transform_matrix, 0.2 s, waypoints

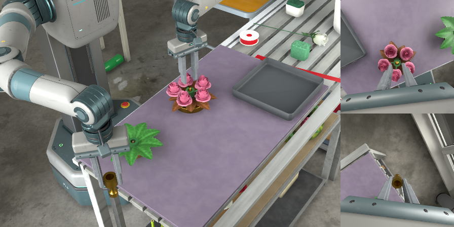R 765 -416 205, -1 0 -100, -56 -83 1, 35. L 540 92 131, 0 0 -100, -21 -98 0, 34. Base. Camera 1451 -761 1086, -58 47 -67, 68 73 -7
right matrix: 0.828 -0.561 -0.006 0.765 -0.561 -0.828 -0.003 -0.416 -0.003 0.006 -1.000 0.205; gripper: 0.035
left matrix: 0.978 -0.210 -0.002 0.540 -0.210 -0.978 0.000 0.092 -0.002 0.001 -1.000 0.131; gripper: 0.034
base: 0.000 0.000 0.000

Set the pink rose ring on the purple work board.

right matrix: 0.828 -0.561 -0.006 0.765 -0.561 -0.828 -0.003 -0.415 -0.003 0.006 -1.000 0.205; gripper: 0.000
left matrix: 0.979 -0.206 -0.002 0.539 -0.206 -0.979 0.000 0.093 -0.002 0.000 -1.000 0.113
